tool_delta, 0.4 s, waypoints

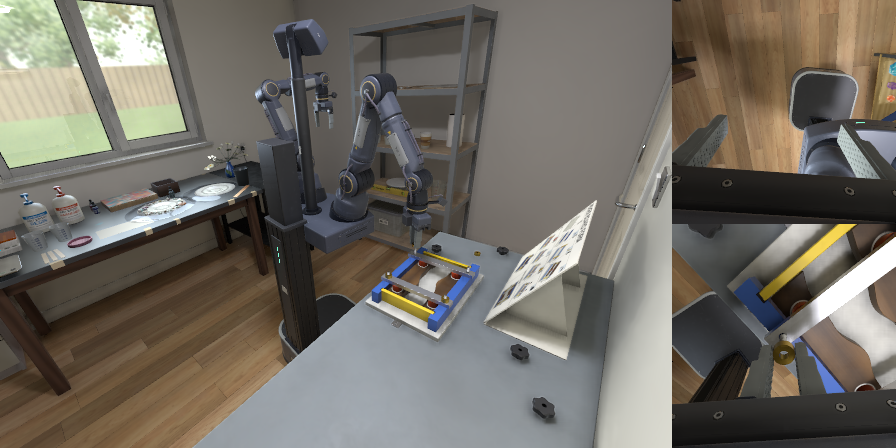R 241 539 910, 0 100 0, 25 0 -97, 21. L -77 239 1685, 0 100 0, 63 0 -78, 110. Base. Camera 653, -3 44 90, 100 6 0

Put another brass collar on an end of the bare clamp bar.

R502499503500500500480 L500500500 B500500500
